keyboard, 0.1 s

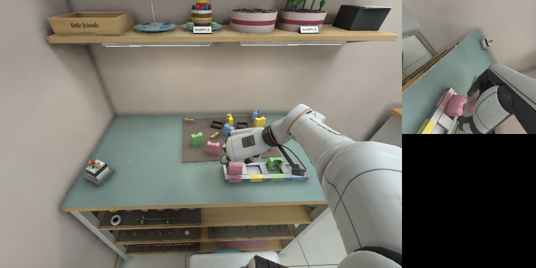R 142 519 428, 5 91 41, -100 6 -1, 37, tips 21 26 177, 21 107 178, 9 62 102, -14 58 90, -31 56 82. Base. Camera 621, 0 66 75, 100 0 0

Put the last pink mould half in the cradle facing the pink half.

> a4 r11 w7 k1 e1 z5
